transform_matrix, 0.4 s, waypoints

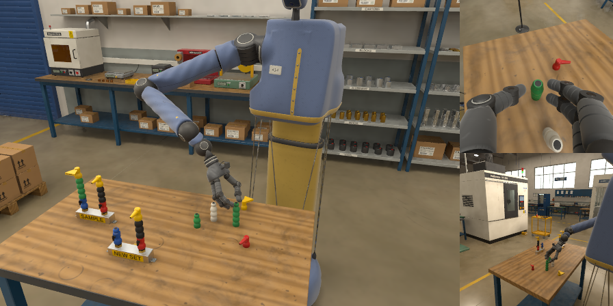R 606 -52 116, 18 65 -74, 97 -26 0, 39, tips 0 -31 176, 15 30 178, -15 30 178. Camera 1694 484 867, -82 -42 -40, -46 89 1
matrix: 0.192 0.965 0.177 0.606 0.714 -0.261 0.650 -0.052 0.673 0.001 -0.739 0.116; gripper: 0.039; thumb: 0.000 -0.031 0.176; index: 0.015 0.030 0.178; middle: -0.015 0.030 0.178

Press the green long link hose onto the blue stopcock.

matrix: 0.192 0.965 0.180 0.609 0.714 -0.264 0.649 -0.039 0.673 0.004 -0.739 0.090; gripper: 0.004; thumb: 0.000 -0.014 0.174; index: 0.015 0.015 0.176; middle: -0.015 0.017 0.176
